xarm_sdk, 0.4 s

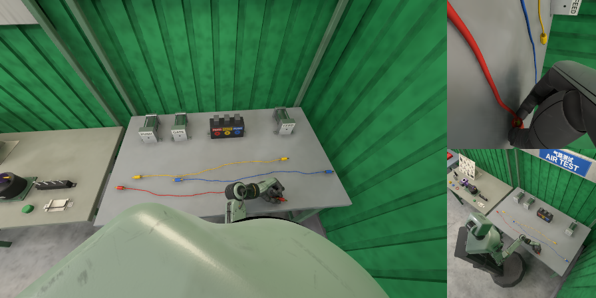R 458 40 15, 21 -79 -57, 97 26 1, 4, tips 20 41 148, 21 74 150, 8 52 83, -14 49 74. Base. Head 43 54. Camera 83 50 790, 42 40 -81, 68 -73 0
arm.set_servo_cartesian([457.8, 39.9, 15.0, 179.5, 55.0, 104.5])
arm.set_gripper_position(27)
arm.move_thumb(19.8, 40.6, 147.9)
arm.move_index(21.0, 74.4, 149.5)
arm.move_middle(8.2, 52.1, 83.2)
arm.move_ring(-13.5, 48.5, 73.8)
base.move(0.0, 0.0, 0.0)
head.move(43.2, 54.4)

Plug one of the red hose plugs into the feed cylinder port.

arm.set_servo_cartesian([479.6, 48.0, 55.7, 183.8, 54.9, 108.3])
arm.set_gripper_position(0)
arm.move_thumb(19.9, 45.1, 146.7)
arm.move_index(21.9, 67.6, 147.9)
arm.move_middle(8.2, 52.1, 77.9)
arm.move_ring(-13.5, 49.9, 69.4)
base.move(-0.1, 0.0, 0.0)
